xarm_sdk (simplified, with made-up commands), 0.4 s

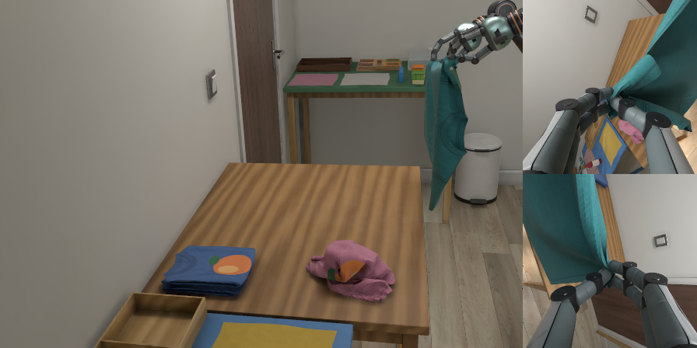R 655 -153 414, 81 17 -56, 58 -24 78, 0, tips 0 -7 146, 12 6 147, -12 7 147. L 656 151 495, 86 -14 -49, -51 -25 -83, 0, tips 0 8 145, 12 -3 147, -12 -5 147. Base. Camera 929 1756 861, 15 -91 -39, -99 -13 -7
right.set_servo_cartesian([654.9, -153.3, 413.6, 125.6, -17.3, 90.1])
right.set_gripper_position(0)
right.move_thumb(0.0, -6.6, 145.6)
right.move_index(11.5, 6.3, 146.8)
right.move_middle(-11.5, 6.6, 147.1)
left.set_servo_cartesian([656.0, 150.7, 495.2, -120.5, -16.5, -89.9])
left.set_gripper_position(0)
left.move_thumb(0.0, 8.0, 145.2)
left.move_index(11.5, -3.4, 146.8)
left.move_middle(-11.5, -5.0, 146.9)
base.move(0.0, 0.0, 0.0)

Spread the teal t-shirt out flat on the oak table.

right.set_servo_cartesian([649.7, -152.7, 359.8, 131.2, -16.6, 89.9])
right.set_gripper_position(2)
right.move_thumb(0.0, 17.6, 131.8)
right.move_index(11.5, -12.9, 137.0)
right.move_middle(-11.5, -12.4, 137.0)
left.set_servo_cartesian([655.3, 153.0, 441.5, -126.6, -16.2, -89.8])
left.move_thumb(0.0, -14.9, 132.0)
left.move_index(11.5, 15.6, 136.3)
left.move_middle(-11.5, 13.6, 137.2)
